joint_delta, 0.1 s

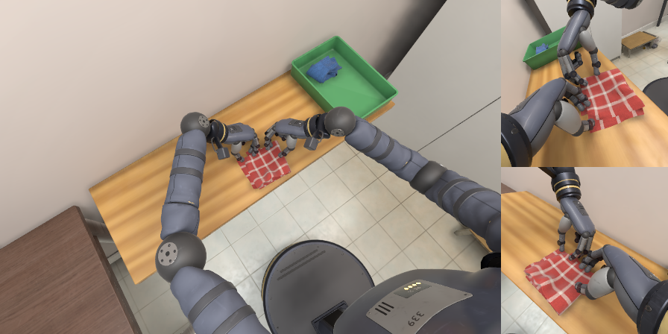R joints 34 21 -36 101 43 -70 28, 548 -23 37, -11 38 -92, 93 37 4, 28, tips 15 25 125, 24 68 125, 6 69 125, -10 41 66, -21 39 60. L joints 70 19 -77 51 114 -75 -57, 581 50 18, -30 -7 -95, -9 99 -4, 24, tips 14 -18 124, 21 -58 125, 2 -56 125, -9 -40 66, -21 -39 60. Torso joints 640. Base. Camera 303 192 751, 31 -16 -94, -48 -88 -1

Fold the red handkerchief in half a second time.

R501499500499500500500499t500500500i500500500m500500500r500500500l500500500 L498499498496499499498498t500499501i500500500m503501501r500500500l500500500 B500500500
